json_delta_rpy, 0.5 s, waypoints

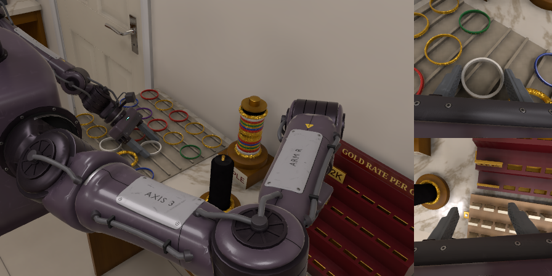R 474 -345 168, 19 20 -96, 21 -97 -16, 78. L 457 159 24, 43 -63 -64, -83 -56 -1, 67. Base. Camera -62 -659 797, 54 59 -61, 76 -65 5

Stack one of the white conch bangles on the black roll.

{"right": {"position": {"x": -0.5, "y": 0.2, "z": 0.2}}, "left": {"position": {"x": 0.2, "y": -38.6, "z": 96.5}, "rotation": {"roll": 0.0, "pitch": 0.1, "yaw": -0.7}, "grip": 0.58}, "base": {"forward": 0.1, "left": 0.0, "turn_left": 0.0}}
